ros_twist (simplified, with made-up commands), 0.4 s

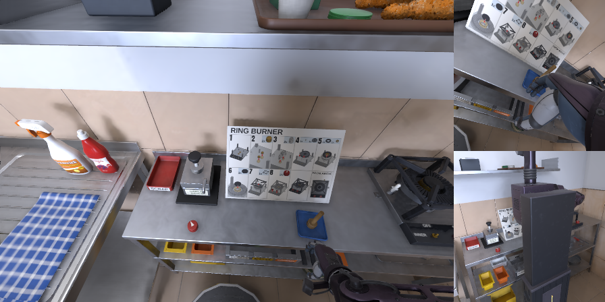R 250 -232 84, 1 10 -99, 97 -25 -1, 51, tips 13 7 104, 20 71 105, 6 71 105, -8 34 56, -18 33 50. Base. Camera 129 1 679, 67 4 -74, 5 -100 0

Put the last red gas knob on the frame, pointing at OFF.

twist: {linear: {x: 0.147, y: 0.121, z: -0.015}, angular: {x: 0.13, y: -0.04, z: 0.22}}
gripper: {position: 0.052}
thumb: {thumb_x: 0.000, thumb_y: 0.000, thumb_z: 0.000}
index: {index_x: 0.000, index_y: 0.000, index_z: 0.000}
middle: {middle_x: 0.000, middle_y: 0.000, middle_z: 0.000}
ring: {ring_x: 0.000, ring_y: 0.000, ring_z: 0.000}
little: {little_x: 0.000, little_y: 0.000, little_z: 0.000}
cmd_vel: {linear: {x: 0.000, y: 0.000}, angular: {z: 0.000}}
